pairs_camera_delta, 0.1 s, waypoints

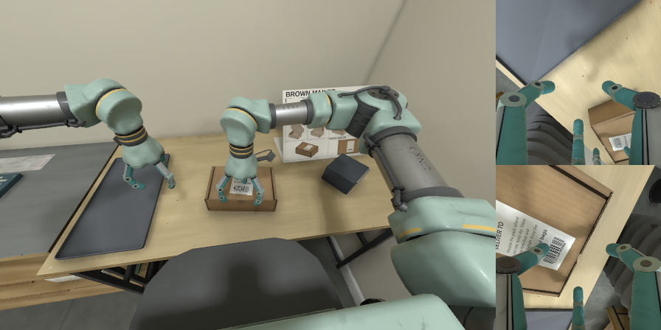R -19 87 511, -2 79 61, -12 60 -79, 96, tips 0 -57 147, 48 27 147, -48 28 147. L -271 42 505, 0 70 72, -3 -72 70, 81, tips 0 49 147, 42 -24 147, -42 -24 146. Base. Camera 531, 0 -70 -72

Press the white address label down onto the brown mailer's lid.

R: position x=+1 y=-29 z=+26 rotation rx=+0.0 ry=-0.5 rz=-0.2 grip=+1 thumb thumb_x=+0 thumb_y=+0 thumb_z=+0 index index_x=+0 index_y=+0 index_z=+0 middle middle_x=+0 middle_y=+0 middle_z=+0 | L: position x=+0 y=+0 z=+0 rotation rx=+0.8 ry=+0.0 rz=+0.0 grip=+1 thumb thumb_x=+0 thumb_y=+0 thumb_z=+0 index index_x=+0 index_y=+0 index_z=+0 middle middle_x=+0 middle_y=+0 middle_z=+0 | base forward=+0 left=+0 turn_left=+0.0
